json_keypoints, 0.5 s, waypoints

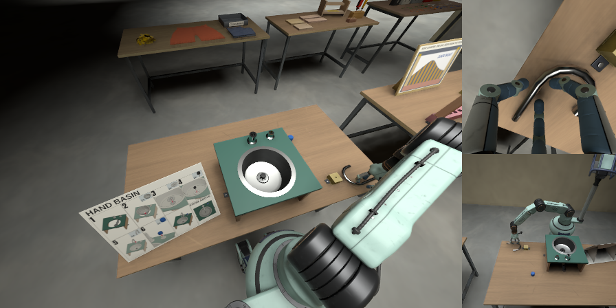R 170 -584 29, 0 2 -100, 99 10 0, 40, tips 0 -28 146, 25 14 146, -24 14 146. Base. Camera 41 190 784, 54 -16 -83, -28 -96 0
{"arm": {"points": [170.3, -586.3, 148.8, 140.5, -587.2, 28.8, 200.0, -581.0, 28.9], "thumb": [0.0, -27.8, 146.1], "index": [24.5, 13.8, 146.2], "middle": [-24.1, 14.2, 146.3]}, "base": [0.0, 0.0, 0.000]}

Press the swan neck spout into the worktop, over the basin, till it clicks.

{"arm": {"points": [170.8, -586.5, 135.5, 141.0, -587.9, 15.5, 200.7, -581.5, 15.6], "index": [24.6, 13.2, 146.2], "middle": [-24.3, 14.7, 146.3]}, "base": [0.0, -0.1, 0.000]}
